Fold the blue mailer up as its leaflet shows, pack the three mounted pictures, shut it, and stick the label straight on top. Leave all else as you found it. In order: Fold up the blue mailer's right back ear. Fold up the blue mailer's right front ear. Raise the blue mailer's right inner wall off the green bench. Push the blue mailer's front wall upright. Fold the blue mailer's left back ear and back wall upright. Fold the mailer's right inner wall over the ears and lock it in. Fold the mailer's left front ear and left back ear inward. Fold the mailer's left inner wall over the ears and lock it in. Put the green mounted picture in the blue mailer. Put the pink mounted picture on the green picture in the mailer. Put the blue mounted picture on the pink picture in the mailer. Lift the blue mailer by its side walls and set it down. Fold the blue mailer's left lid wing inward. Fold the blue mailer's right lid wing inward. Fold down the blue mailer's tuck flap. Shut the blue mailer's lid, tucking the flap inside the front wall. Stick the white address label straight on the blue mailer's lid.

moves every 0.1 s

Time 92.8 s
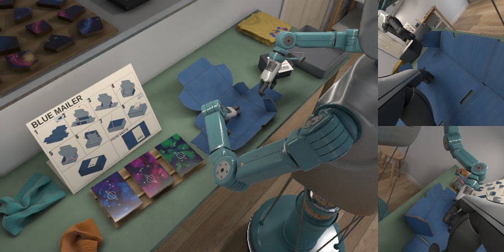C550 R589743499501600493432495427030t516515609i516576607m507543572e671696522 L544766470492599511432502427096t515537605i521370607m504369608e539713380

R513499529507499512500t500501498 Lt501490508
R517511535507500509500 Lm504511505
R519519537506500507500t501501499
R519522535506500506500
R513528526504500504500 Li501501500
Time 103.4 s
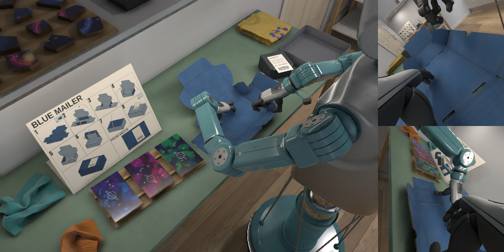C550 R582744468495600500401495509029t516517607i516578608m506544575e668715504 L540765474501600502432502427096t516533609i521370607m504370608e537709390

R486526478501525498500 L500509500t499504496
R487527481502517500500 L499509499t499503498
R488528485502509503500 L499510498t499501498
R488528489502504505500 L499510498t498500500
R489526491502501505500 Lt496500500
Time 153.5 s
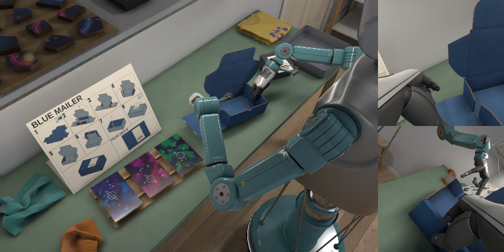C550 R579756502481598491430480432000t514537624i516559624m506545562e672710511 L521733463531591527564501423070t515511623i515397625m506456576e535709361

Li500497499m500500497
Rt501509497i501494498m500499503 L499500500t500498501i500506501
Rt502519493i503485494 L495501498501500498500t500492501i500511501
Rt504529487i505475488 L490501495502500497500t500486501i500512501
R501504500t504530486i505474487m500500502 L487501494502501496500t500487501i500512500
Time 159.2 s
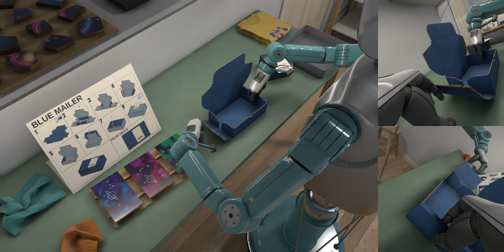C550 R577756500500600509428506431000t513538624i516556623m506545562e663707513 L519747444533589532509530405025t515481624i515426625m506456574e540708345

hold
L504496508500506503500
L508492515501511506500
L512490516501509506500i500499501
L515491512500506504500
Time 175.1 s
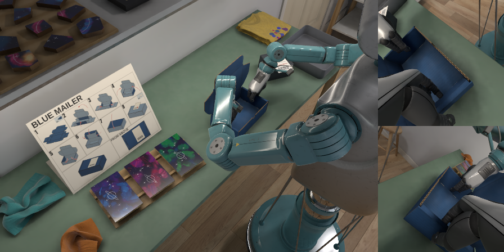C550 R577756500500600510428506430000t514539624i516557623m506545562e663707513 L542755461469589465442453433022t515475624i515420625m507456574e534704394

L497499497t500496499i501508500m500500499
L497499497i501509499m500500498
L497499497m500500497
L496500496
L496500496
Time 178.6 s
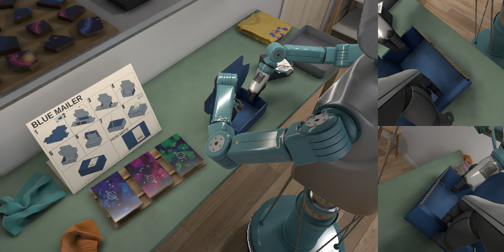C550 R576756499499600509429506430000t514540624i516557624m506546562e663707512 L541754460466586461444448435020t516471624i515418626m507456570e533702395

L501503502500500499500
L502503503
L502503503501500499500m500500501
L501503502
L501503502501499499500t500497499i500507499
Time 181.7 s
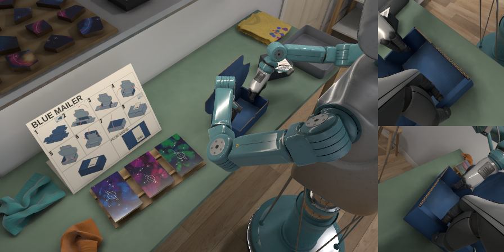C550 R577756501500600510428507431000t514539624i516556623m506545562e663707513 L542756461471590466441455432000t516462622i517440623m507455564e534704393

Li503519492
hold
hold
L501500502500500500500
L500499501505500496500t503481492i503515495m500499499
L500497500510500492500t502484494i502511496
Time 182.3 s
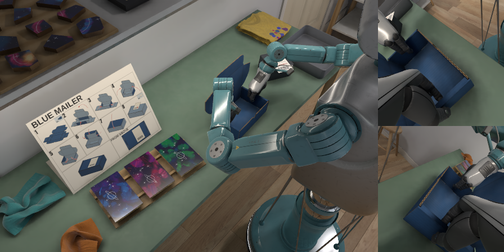C550 R577756501500600510428507431000t514539624i516556623m506545562e663707513 L542756462476593471439462430000t516461622i516440623m507455563e534704391

L499496498512500490500t502487495i502509497
L499496498513500489500t502489496i501507498
L498497498514500489500t502490497i501506498
L498497498514500489500t502489497i501508498
L498497498513500489500t502490497i501507498
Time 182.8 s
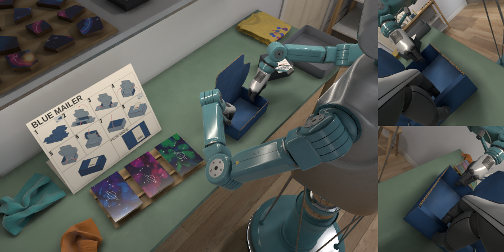C550 R577756501500600510428507431000t514539624i516556623m506545562e663707513 L542754461496600495435493425000t516460622i516440624m507454562e533707378

L498497498513500488500t501490497
L498497497514500488500
L498498497513500489500
L498499498508500494500
Li500507498
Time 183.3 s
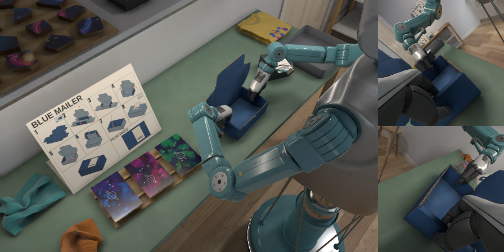C550 R577756501500600509428506431000t514539624i516556623m506545562e663707513 L541753461512598514436519426000t516460623i516440624m507454562e535710370

hold
hold
hold
L500501501
L500503501
L500505501
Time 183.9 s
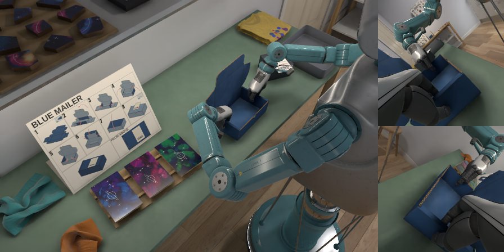C550 R577756501500600509428506431000t514539624i516556623m506545562e663707513 L541754461512598514436518426000t516460623i516440624m507454562e535710370

L501506500500500499500
L501506500
L501506501
L501507501
L501509501t502492497
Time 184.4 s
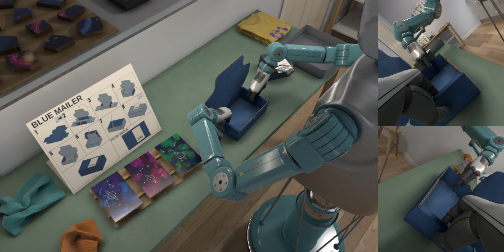C550 R577756501500600510428507431000t514539624i516556623m506545562e663707513 L541755461513598515436519426000t516460623i516440624m507454562e536711370

L501511500
L501512500t500492497i501508497
L501513500
L500514500i501507498
L500516500
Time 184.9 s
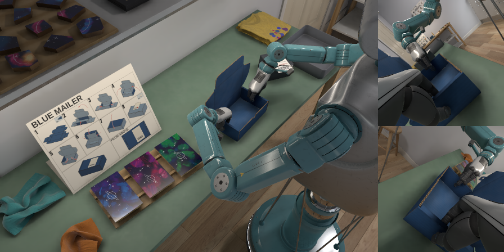C550 R577756501500600510428507431000t514539624i516556623m506545562e663707513 L541756461512598516436520426000t516461623i516441624m507454561e536711370

L500517500
L500518499
L500519499
L500520499
L500522499
R499501501 L499501501500500500500
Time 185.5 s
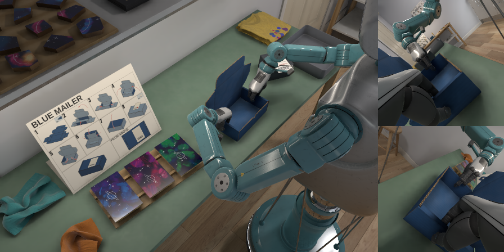C550 R577756501500599510428507431000t514539624i516556623m506545562e663707513 L541756461512598517436521426000t516461623i516442624m507454560e537711370

hold
R499501501500500500500
hold
Lt501491497
hold
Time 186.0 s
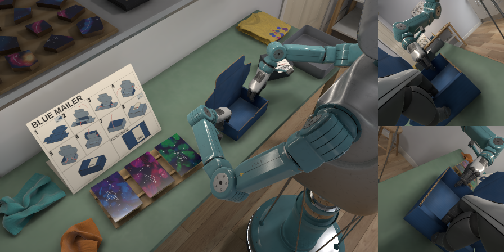C550 R577756501500599510428507430000t514539624i516556623m506545562e663707513 L541756462512598517436521426000t515461623i516441624m507454562e536711370

Rt506517494i502489496 Lt501496499i501504499
R500499500t500501500i500499500 L500500500t499500500i500501500
R500498500t500499500i500501500 L500499500t500501500i500499500
R499497500t501499500i500502500 L500498500t500502500i500498500
R500497500t501499499i500502500 L500497500t500502500i500498500
R500498500t501499499i500503500m500500499 Lt500502500i500497500
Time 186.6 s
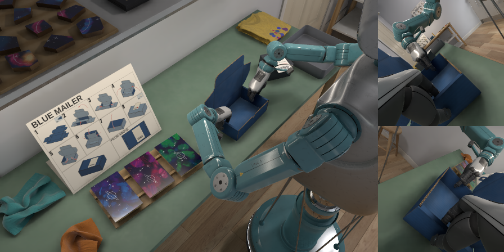C550 R577755501500600510428507431002t514535625i516559624m506545563e663707513 L541755462512598517436521426002t515464623i516439625m507454562e536711370

R501493500t501488499i499511501m500499503 L500493500t500512500i499491500m500502503
R501483500t501483500i499517502m500499507 L501483499t500515501i499488501m500503505
R501476499t501486500i499513501m500500506 L501476499i499491501m500501508
R501474499m500500506 L501474499t500507501m500501507
R501474499t500498500i499500500m500500505 L501474498m499499506
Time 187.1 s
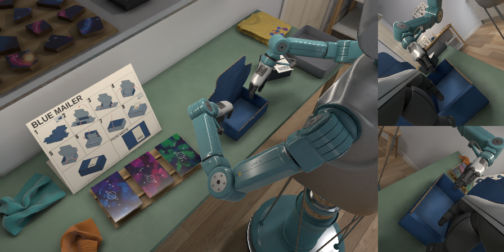C550 R577746500500600510428507431025t515520624i515575625m506544570e663704515 L541746461512598517436520426022t514479624i515427626m507457570e534709369

R502474499i500499500 L502474499i500499500
R506474492499503500500m500500502 L508474493498497500500t501501500
R514474480497507500500m500500501 L518475481494490502500m500500501
R520475470496510500500 L525475472492486503500
R522475468496512500500m500500501 L528475470492485504500m500500501
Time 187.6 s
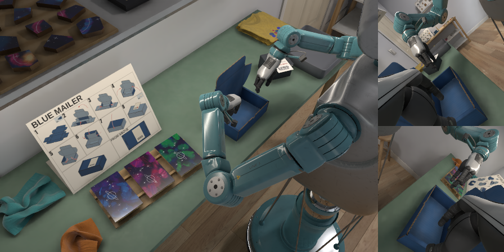C550 R583731493500600507422504437025t515519624i515574625m506544574e667702517 L548732454507599511445513418025t515480624i515425626m506457574e531704361

R522475468495512500500 L528475470491484503500
R522475469495511500500 L528475471491484503500
R517481475496509500500 L521481477493488502500
R508491488 L510491489496494501500
hold
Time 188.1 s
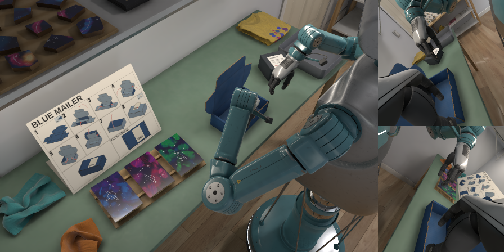C550 R592721479500600501413500452025t515519624i515574625m506543574e672703517 L559721440500600500465500406025t515480624i515425626m506457574e529701356

hold
R500500500 L500500500
hold
hold
L500500500
hold
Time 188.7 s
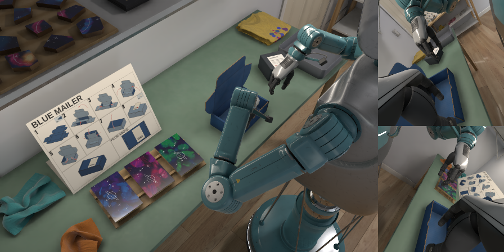C550 R592721479500600500413500451025t515519624i515574625m506543574e672703517 L559721441500600499465499406025t515480624i515425626m506457574e529701357

L501499499
hold
L500500500
hold
Lt500504501i501496501m500500505
Lt500513502i501488502m499498520
Lt500523500i503476500m498478541
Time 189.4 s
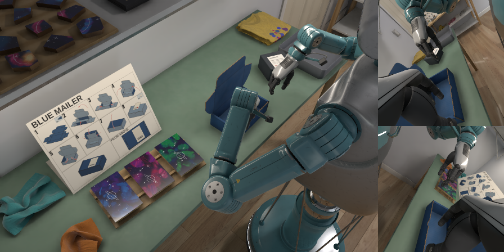C550 R592721479500600500413500451025t515519624i515574625m506543574e671703517 L559721440500600499465499406032t515486625i516420627m506457582e529701356

Lt500526498i503475498m498445544
Lt500519497i502483496m499447528
Li504492498m500464508
Li503497499m500482500
hold
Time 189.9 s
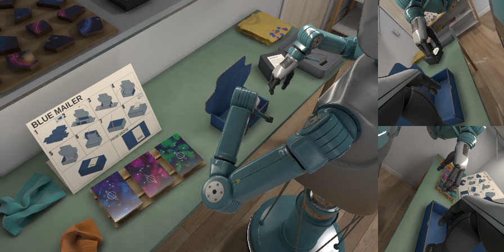C550 R592721479500600500413500451025t515519624i515574625m506543574e672703517 L559721440500600499465499406096t515512623i521395625m504399626e529701356

hold
hold
Rt500498501i500504501m500500503
Rt500489502i501513502m499504520
Rt500478501i503522501m498525542
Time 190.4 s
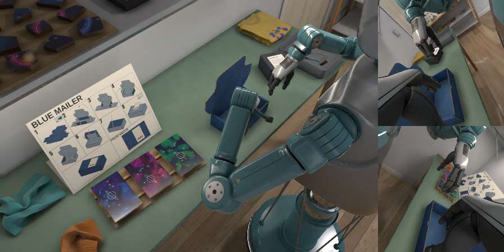C550 R592721479500600500413500451037t515512626i516584627m506544588e672703517 L559721440500600499465499406096t515512623i521394624m504394625e529701356

Rt500474498i505522499m498549545
Rt501480497i505518497m499557528
Rm500534508
Rm500519500
hold
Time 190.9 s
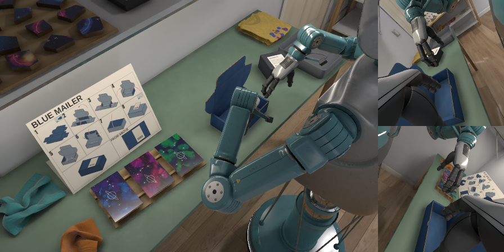C550 R592721479500600500413500451096t516488623i521606624m504604626e672703517 L559721440500600499465499406096t515512623i521394624m504394625e529701356

hold
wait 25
B500501500
B500509500
B500524500
B501539500
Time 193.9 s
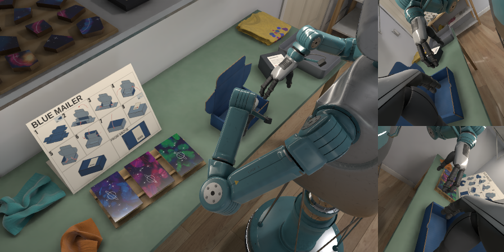C550 R589721476500600500413500451096t516488623i521606624m504607626e668703514 L557721438500600499465499406096t515512623i521394624m504394625e526701353

B501549500
B501555500
B501556500
B501552500
B500543501
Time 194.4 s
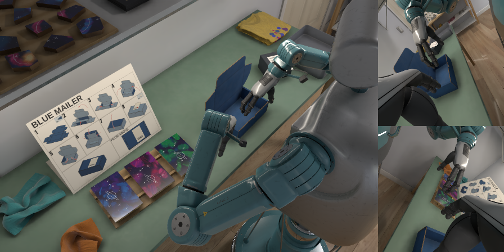C550 R568721455500600500413501451096t516488623i521606624m504607626e648703493 L535721416501600499465499406096t515512623i521394624m504394625e505701332

B500530500
B500515500
hold
hold
hold
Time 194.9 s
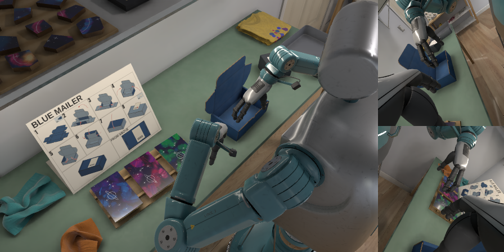C550 R562721449500600500413500451096t516488623i521606624m504607626e642703487 L530721410500600499465499406096t515512623i521394624m504394625e500701326

hold
hold
hold
hold
hold
R489501489507488499500t500501501i500499501m500498500 L488503508501503501500t500494501i500505501m500502500
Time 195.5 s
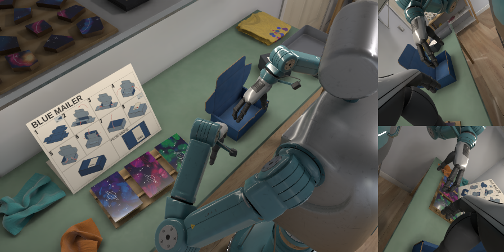C550 R562721449500600500413500451096t516488623i521606624m504607626e642703487 L530721410500600499465499406096t515512623i521394624m504394625e500701326

R479503479514477498500t500507501i500493501m500492499 L476506517501506501500t500489501i500512501m500507500
R474504475517473497500t500513502i500488501m500488500 L470508520501508501500t500485501i500515501m500512500
R475504475517472497500t500514501i500486500m500488500 L471507520502508502500t500487500i500513500m500512500
R476503475516472497500i500488500m500488500 L473506520502508502500t500488500i500512500m500512500
R476503475516473497500i500488500m500488500 L473507520502507502500t500487500i500512500m500512500
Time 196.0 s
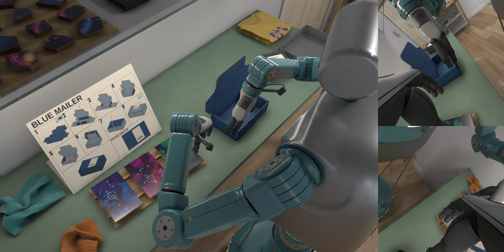C550 R550723438499596529445524420072t516503626i521589625m504592625e613699483 L516724420498600502452500412067t515493624i521414625m504408625e497700333

R476504475516472498500t499504498i500487500m500488500e452479485 L471508520502507502500t500487500i500512500m500512500
R477504475516472498500t499509500i500488500m500488500e454473485 L471507520502508502500t500495500i500505500m500512500
R477504476516473497500t500512500i500488500m500488500e457475479 L472506520501508502500t500497500i500504500m500505500
R477504476516473497500t500512500i500495500m500488500 L472507519501507502500t500498500m500505500
R477504476516472498500t500510500i500495500m500495500e463475472 L472508519502507502500i500503500m500501500
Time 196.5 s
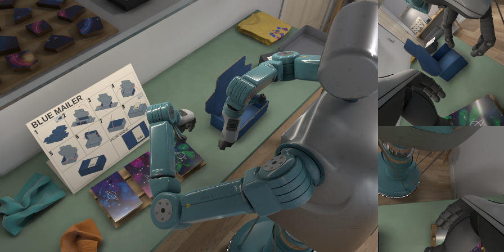C550 R536725426483583553492552415042t515515625i521571625m504572625e589687473 L500728432496600504440501420044t515483624i521425625m504422625e496698344

R478504476516472498500t500510500i500497500m500496500e465466473 L473508519502507502500t501487498i500510499m500505499
R478504477516472497500t500505499i500494499m500497499e469469469 L473508520502507502500t500498500i500502500m500502500
R478505478516473497500t500501500i500499500m500498500 L474509519501507502500t500502500i500497500
R479509479515475498500t500500499 L478516517501505502500
R481516483515478500500t501511498i500494499m500497499e488503466 L483523515i500497500
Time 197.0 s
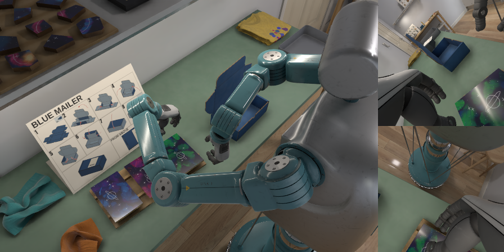C550 R523727414458567561533574441030t515523624i521568625m504568625e573674455 L487734442494600508431502428039t515480624i521426625m504426625e496695358

R487536492514486504500t500501500i500501500m500501500e500528473 L487529514
R494550500512495508500t500504500i500497500m500499500e511546480 L490529512
R499537502507499507500t499497502i500504501m500502501e511534489 L494518508
R501514501502500503500t500498500e506514497
Rt500498500m500501500
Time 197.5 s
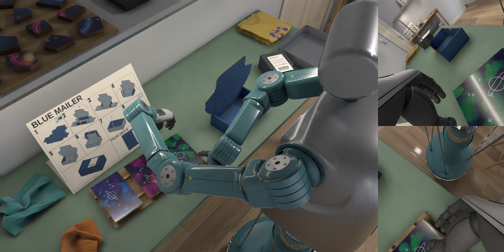C550 R519743413446553566534585460027t515526624i521568626m504568625e575687445 L482745447494599508430501428040t515481624i521426625m504426625e499695366

Rt500499500
hold
hold
R500501500 L500500500
R501501500 L499500501
hold
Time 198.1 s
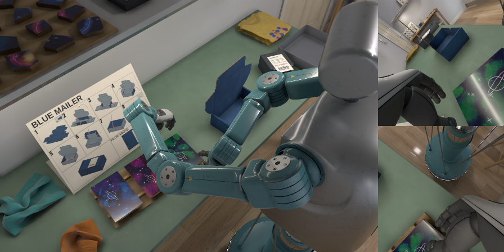C550 R519743413446553565534585459028t515525624i521568626m504568625e575688445 L482745447493599508431501428040t515481624i521426625m504426625e499695366

hold
hold
R498512502e504509497 L499509501
R497523504e508518494 L497518503
R497528505e510521493 L497522505
